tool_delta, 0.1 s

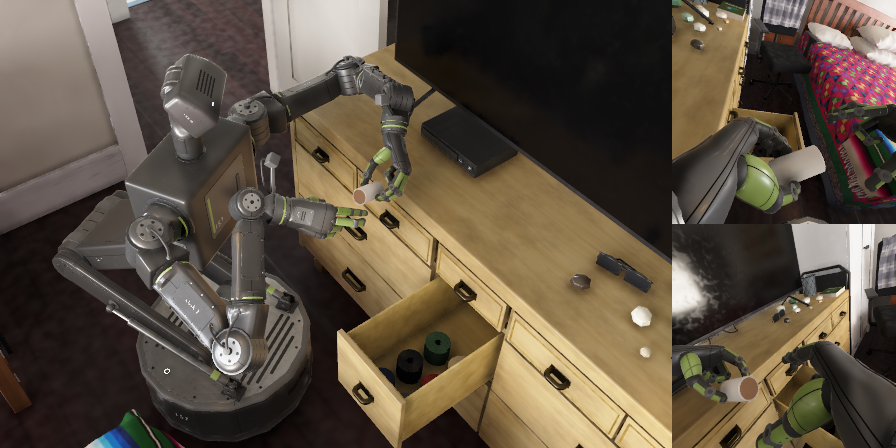R -7 1158 1118, 53 59 61, 81 -15 -57, 95, tips 15 -8 124, 24 101 126, 6 101 125, -10 40 67, -21 39 60. L 66 1180 1203, -64 61 -46, -69 -18 70, 33, tips 15 -23 124, 24 -71 125, 6 -71 125, -10 -42 56, -22 -42 51. Camera 1650, -1 73 68, 100 2 0

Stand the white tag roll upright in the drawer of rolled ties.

R504500504500500500493t500506500i500495500m500494500r500500500l500500500 L500500500500500500485t501488498i499506499m500507498r500501501l500500500
